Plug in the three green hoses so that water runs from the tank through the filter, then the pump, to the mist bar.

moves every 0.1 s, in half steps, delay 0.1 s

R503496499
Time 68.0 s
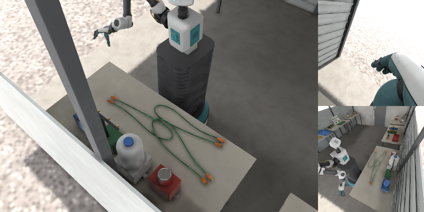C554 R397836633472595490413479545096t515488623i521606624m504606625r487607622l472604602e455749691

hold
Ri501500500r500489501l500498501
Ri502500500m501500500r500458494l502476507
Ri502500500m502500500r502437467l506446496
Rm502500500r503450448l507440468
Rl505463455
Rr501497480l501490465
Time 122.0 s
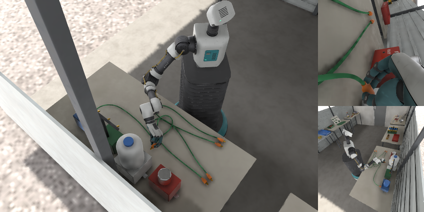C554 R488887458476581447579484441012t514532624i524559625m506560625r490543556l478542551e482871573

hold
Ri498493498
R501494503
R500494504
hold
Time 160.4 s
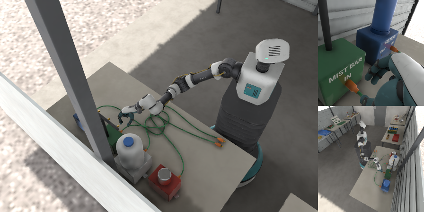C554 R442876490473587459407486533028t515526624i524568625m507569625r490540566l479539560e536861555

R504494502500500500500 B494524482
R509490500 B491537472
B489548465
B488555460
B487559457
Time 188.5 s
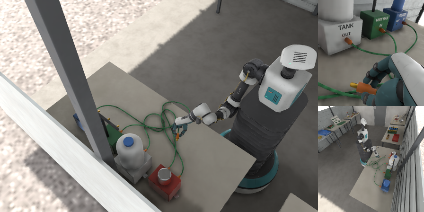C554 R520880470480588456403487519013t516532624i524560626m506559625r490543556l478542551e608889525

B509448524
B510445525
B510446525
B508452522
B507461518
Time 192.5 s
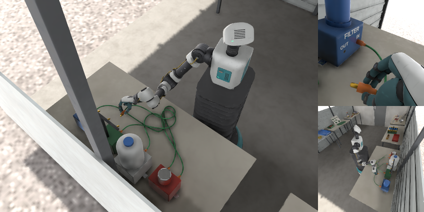C554 R430881518464589472420487559012t515532624i524559625m506559626r490543556l478542551e513878575

R402512528504534502500t502516495
R413518513502530501500
R429520499502522501500i498489496
R454522484502514501500
R474518481
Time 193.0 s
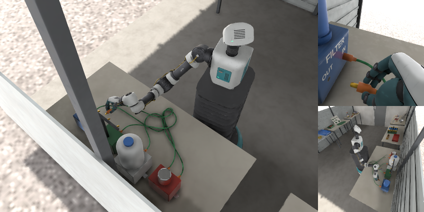C554 R411887519459589481434486574012t515533624i524560626m506559626r490543556l478542551e507871561

R492510485499500502500
Rt501514496i498490497
Rt501512496i499491496m500496498
Rt501510497i499492497m500497499
Rt501511497
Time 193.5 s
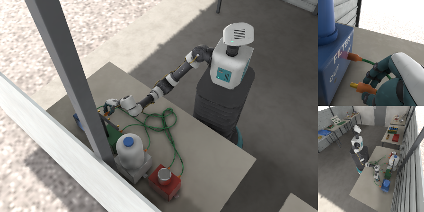C554 R410888518459589481434486574013t515532624i525559625m506559625r490543556l478542551e508871558

hold
R496496494
R486496487
R481494480
R480496477500498500500
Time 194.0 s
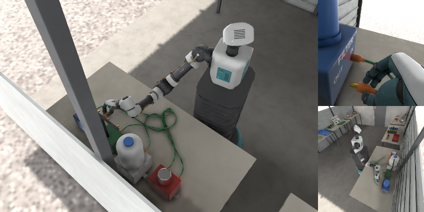C554 R407888515459589480434486574013t515532624i525559625m506559626r490543556l478542551e507869554

R484494479
R488494483t502513496
R491494487499500502500
R491496487m500497498
R490496484t501514495i498491497m500496498
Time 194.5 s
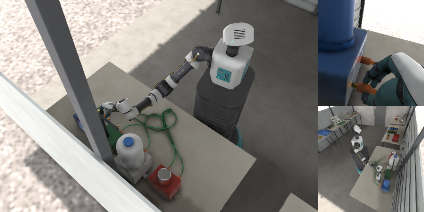C554 R404888511459589481434485573012t514532624i524559625m506560625r490543556l478542551e506865548

R491496482t503516495i498490497m500494498
R493496483
Rm500493497
Rt505516495
hold
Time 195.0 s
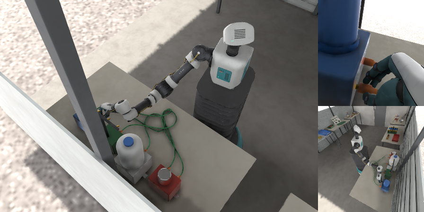C554 R403888510459589481434485574012t513533624i524559626m506560625r490543556l478542551e505863545

hold
R497498487t506519494i497489496m500492497
R496498485t507523492i497487495m499490496
R496498480t507524491i497486494
R494498475m500489495
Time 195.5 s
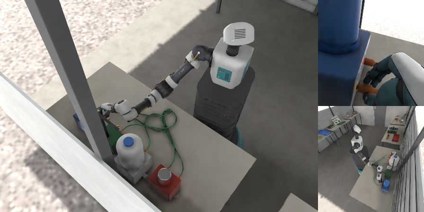C554 R403887510459589481434485574011t513533624i523559625m505560625r490543556l478542551e505862544

R492498471t505523491i498487495m501488494
R492498467
R492500467
R493498465
R497498470
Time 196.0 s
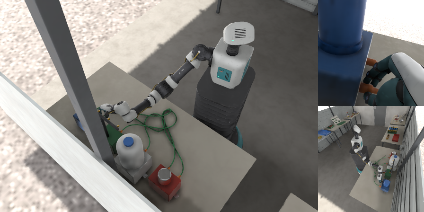C554 R402888508459589483435485574011t511534623i524559625m506561625r490543556l478542551e505860541

hold
R500498482
R503498495
R504498502
R506498505
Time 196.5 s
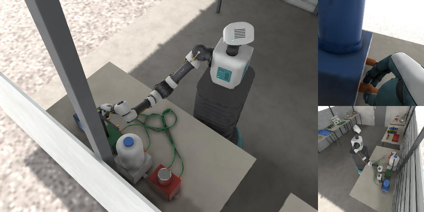C554 R402888509458589481434485574011t513534623i524560625m506561625r490543556l478542551e505862544

R507498504
hold
hold
R508496502
R509498504
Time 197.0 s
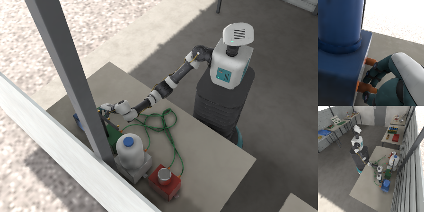C554 R402888509458589480434485573011t515534623i525560626m507560625r490543556l478542551e505863546

hold
Rt501523491m499489495
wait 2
Rt500512496i498493498m499494498
R505496504t501500500i500499500m500499500
R505492504t500498500i500502500m500502500
R507488508t500496500i500504500m501504500
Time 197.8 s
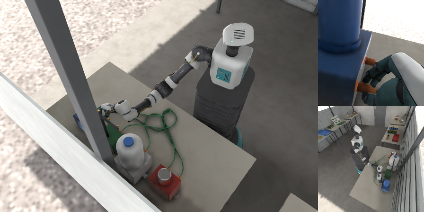C554 R403888509458589480434485573015t515531624i525561626m507561626r490543556l478542551e505864546

R519486520t500493500i500509500m500508500r500499502l500499501
R534484539t500498500i499503500m500502500r500497503l500500503
R553474560t500488501i499511500m499511500r500498506l501498505
R566458575t500486501i499513500m499514500r500499504l501497504
R572442580t500488500r500500503l501498504
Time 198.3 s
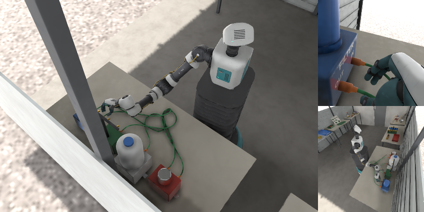C554 R414881522458589480434485573045t515517625i524577626m506577626r490540562l479539556e507871562

R570426579r500500502l501499503
R559408567r500500502l500500502
R546396552r500500502l500500502
R532398531r500500502
R520406519r500500502
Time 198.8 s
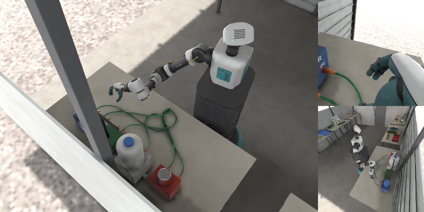C554 R425859535458589480433485573052t515513624i524580626m506581626r490540565l479539559e500864584

R511426510
R506446505
R504470502
hold
hold
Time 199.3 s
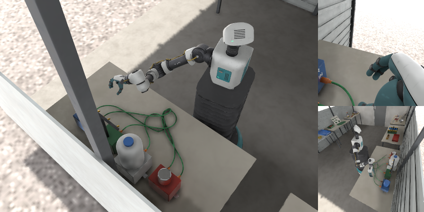C554 R426850536459589480434485573052t515513624i524580626m506581626r490540566l479539560e496859584

hold
hold
hold
hold
hold
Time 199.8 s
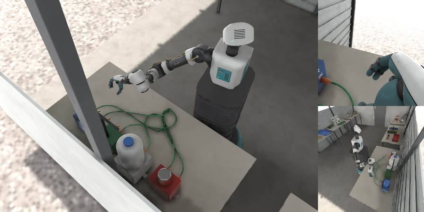C554 R426850536459589480434485573052t515513624i524580626m506581626r490540566l479539560e496859584

hold
hold
hold
hold
hold
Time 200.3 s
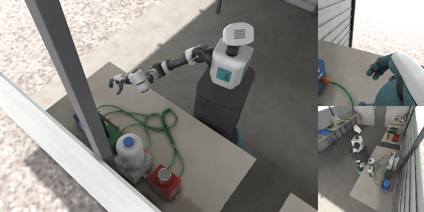C554 R426850536459589480434485573052t515513624i524580626m506581626r490540566l479539560e496859584

done
